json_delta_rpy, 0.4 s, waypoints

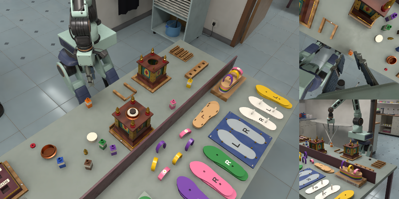R 329 -200 991, 0 1 -100, 71 -70 -1, 37. Base. Camera 1031 -617 1746, -41 52 -75, 73 68 6

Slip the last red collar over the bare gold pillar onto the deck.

{"arm": {"position": {"x": -7.5, "y": -147.9, "z": -26.5}, "rotation": {"roll": -0.6, "pitch": -0.1, "yaw": 0.0}}, "base": {"forward": 0.0, "left": 0.3, "turn_left": 0.0}}
